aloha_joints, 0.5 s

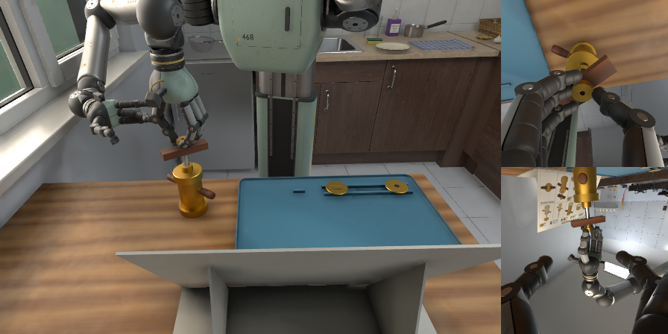R joints 78 85 -118 108 23 49 -20, 480 -253 170, 34 94 0, -94 34 0, 80, tips 0 -50 145, 23 102 129, 0 48 147, -23 102 129. L joints 130 -7 -130 84 -47 45 -80, 538 -60 198, -1 -1 -100, 10 -100 1, 22, tips 0 18 144, 23 -12 145, 0 -22 147, -23 -14 145. Torso joints 741. Base. Camera 1038 292 505, -78 -31 -55, -35 94 -3
[2.271, -0.127, -2.262, 1.463, -0.825, 0.779, -1.402, 0.18, 0.000, 0.018, 0.144, 0.023, -0.012, 0.145, 0.000, -0.022, 0.147, -0.023, -0.014, 0.145, 1.361, 1.483, -2.064, 1.891, 0.403, 0.862, -0.357, 0.63, 0.000, -0.050, 0.145, 0.023, 0.102, 0.129, 0.000, 0.048, 0.147, -0.023, 0.102, 0.129, 0.741, 0.000, 0.000, 0.000]

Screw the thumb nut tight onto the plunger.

[2.299, -0.138, -2.304, 1.486, -0.747, 0.792, -2.439, 0.06, 0.000, 0.013, 0.143, 0.023, -0.012, 0.145, 0.000, -0.013, 0.144, -0.023, -0.015, 0.145, 1.359, 1.481, -2.065, 1.889, 0.405, 0.862, -0.357, 0.63, 0.000, -0.050, 0.145, 0.023, 0.102, 0.129, 0.000, 0.048, 0.147, -0.023, 0.102, 0.129, 0.742, 0.000, 0.000, 0.000]
